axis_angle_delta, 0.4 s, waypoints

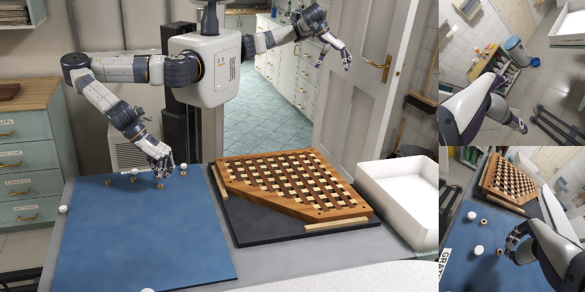R 205 -472 72, 0 -1 -100, 91 42 0, 13, tips 15 33 124, 24 61 126, 6 61 125, -10 40 59, -21 40 54. L 450 299 279, 1 0 -100, -96 -30 0, 96, tips 15 12 123, 21 -106 124, 4 -106 125, -13 -107 122, -28 -104 102. Base. Camera 921 -1163 700, -51 72 -48, 81 58 1

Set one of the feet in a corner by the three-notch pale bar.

right position: 8.0 3.2 3.1; rotation: 0.07 -0.32 -0.94 6.7; gripper: 0.0; thumb: 0.1 1.6 -0.5; index: -0.2 -0.8 -0.2; middle: -0.1 -0.8 -0.3; ring: 0.0 0.1 -0.2; little: 0.0 0.2 -0.3
left position: 0.0 0.0 0.0
base: 0.0 0.0 0.0
